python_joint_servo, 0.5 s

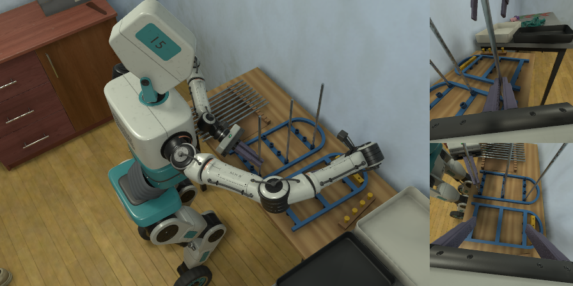R joints 112 68 -110 60 130 -97 -92, 476 -443 963, 2 54 -84, 100 -4 0, 128. L joints 69 10 -106 116 0 -47 76, 346 -218 837, 38 -82 -42, -91 -42 0, 8. Torso joints 285. Base. Camera -246 -1008 2189, 29 56 -78, 84 -54 -8
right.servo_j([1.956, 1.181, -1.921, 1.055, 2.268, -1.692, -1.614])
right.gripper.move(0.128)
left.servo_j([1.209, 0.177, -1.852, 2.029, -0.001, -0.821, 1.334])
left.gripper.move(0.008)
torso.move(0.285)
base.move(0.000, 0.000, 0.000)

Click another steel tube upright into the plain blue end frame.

left.servo_j([1.221, 0.176, -1.863, 2.032, -0.009, -0.822, 1.353])
left.gripper.move(0.023)
